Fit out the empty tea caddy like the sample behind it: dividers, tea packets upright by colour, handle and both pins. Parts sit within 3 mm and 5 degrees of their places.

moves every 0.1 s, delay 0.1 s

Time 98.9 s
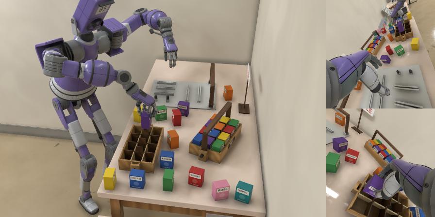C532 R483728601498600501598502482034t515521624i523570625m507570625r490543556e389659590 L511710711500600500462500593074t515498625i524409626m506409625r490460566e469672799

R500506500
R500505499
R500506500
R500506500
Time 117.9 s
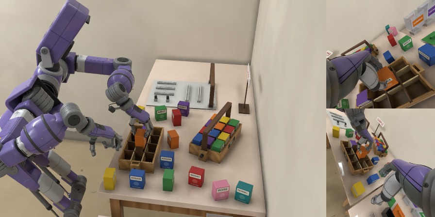C532 R448710512500600500591500542075t515502624i524591625m507592625r490541566e364692475 L478733568500600500401500516034t515480624i524431626m506431625r490457556e452690648

L500506500
L500505500
L500505500
L500506500
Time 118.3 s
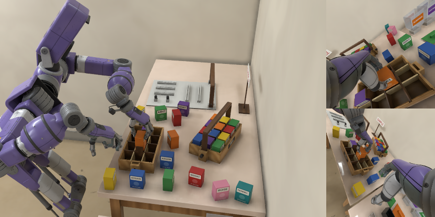C532 R448710512500600500591500542075t515502624i524591625m507592625r490541566e364692475 L478735568500600500401500516034t515480624i524431626m506431625r490457556e452691648

L500506500
L500506500
L500506500
L500506500t502481496e501500501
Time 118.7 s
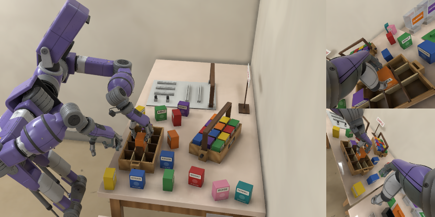C532 R448710512500600500591500542075t515502624i524591625m507592625r490541566e364692475 L478738568500600500401500516034t515480624i524431626m506431625r490457556e451693648

L500505500
L500505500
L500505500
L500506500
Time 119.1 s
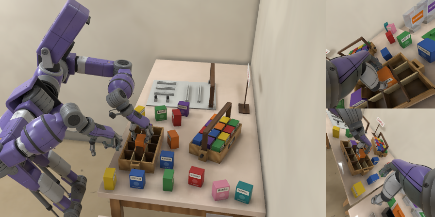C532 R448710512500600500591500542075t515502624i524591625m507592625r490541566e364693475 L478740568500600500401500516034t515480624i524431626m506431625r490457556e452693648

L500506500
L500506500
L500505500
L500505500
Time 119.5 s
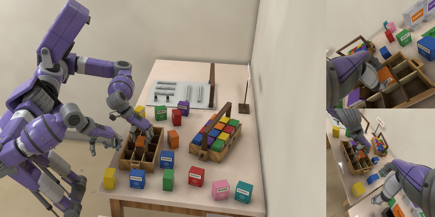C532 R448710512500600500591500542075t515502624i524591625m507592625r490541566e364693475 L478743568500600500401500516034t515480624i524431626m506431625r490457556e451695648

L500506500
L500506500
L500506500
L500506500
